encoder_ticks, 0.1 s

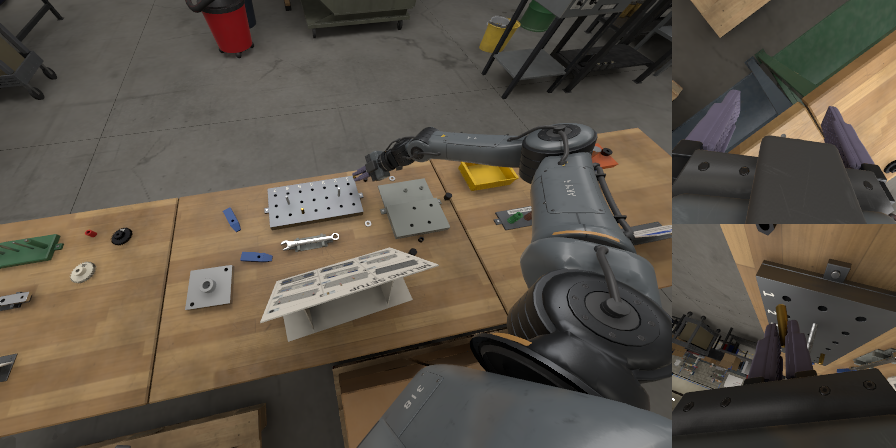R joints 71 72 -103 78 -20 20 28, 569 -472 93, 54 40 -74, -84 34 -42, 11. L joints -14 -3 32 132 15 -99 62, 314 474 120, 27 22 -94, 91 28 32, 94. Torso joints 465. Base. Head -41 63. Camera 207 -42 778, 34 -30 -89, -66 -75 0
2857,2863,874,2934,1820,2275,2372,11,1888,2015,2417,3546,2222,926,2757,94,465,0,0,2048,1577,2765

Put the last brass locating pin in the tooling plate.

2809,2781,939,2854,1834,2350,2558,8,1889,2015,2418,3546,2222,926,2755,94,465,0,0,2048,1579,2765
